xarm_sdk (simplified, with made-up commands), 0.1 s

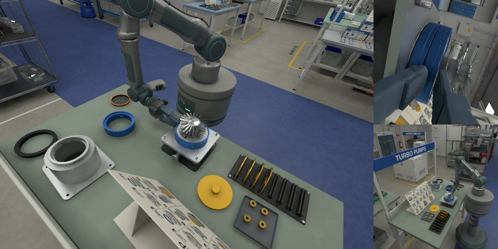R 352 153 118, -23 96 -17, -3 17 99, 13. Base. Camera 740 572 647, -53 -49 -69, -74 66 10
arm.set_servo_cartesian([351.8, 152.6, 118.0, 99.8, -0.6, -166.8])
arm.set_gripper_position(123)
base.move(0.0, 0.0, 0.0)

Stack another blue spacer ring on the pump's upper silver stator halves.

arm.set_servo_cartesian([353.5, 142.3, 121.1, 99.3, -0.3, -165.3])
base.move(0.1, 0.0, 0.0)
